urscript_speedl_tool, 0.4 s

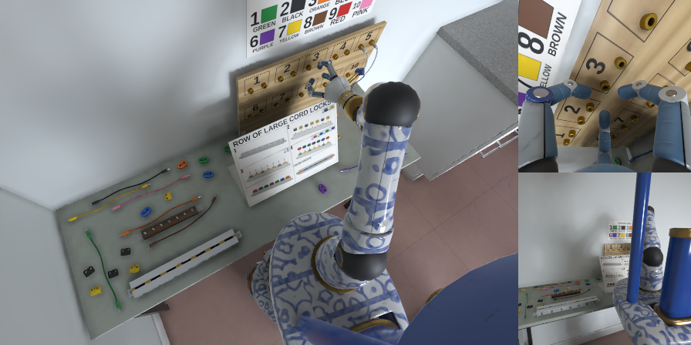R 234 719 706, -47 20 86, 11 98 -17, 42, tips 0 -29 133, 25 14 132, -25 14 132. Base. Camera 1016, 4 91 41, 100 -4 0

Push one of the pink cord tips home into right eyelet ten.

speedl(in_tool([0.000, 0.000, 0.000, 0.00, 0.00, 0.00]), a=5)
rq_move(180)
set_thumb([0.000, 0.000, 0.000])
set_index([0.000, 0.000, 0.000])
set_middle([0.000, 0.000, 0.000])
set_base([-0.027, 0.232, 0.003])
